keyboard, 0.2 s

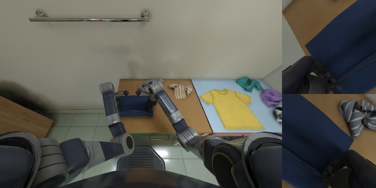R 67 646 313, 0 84 -55, 0 55 84, 0, tips 16 42 125, 24 54 126, 6 52 125, -10 41 58, -22 41 52. L -175 647 312, 0 84 -55, 0 -55 -84, 0, tips 17 -43 123, 24 -52 126, 6 -51 124, -10 -42 58, -22 -41 53. Base. Head 0 54. Camera 1447, 0 82 58, 100 0 0

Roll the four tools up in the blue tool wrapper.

R> a1 r2 i1 z24 thumb 0 -12 0 index 0 10 0 middle 0 10 1 ring -1 1 3 little 0 -2 5 L> d1 r2 w1 i1 z23 thumb -1 11 2 index 0 -9 0 middle 1 -9 1 ring 0 0 3 little 1 1 3
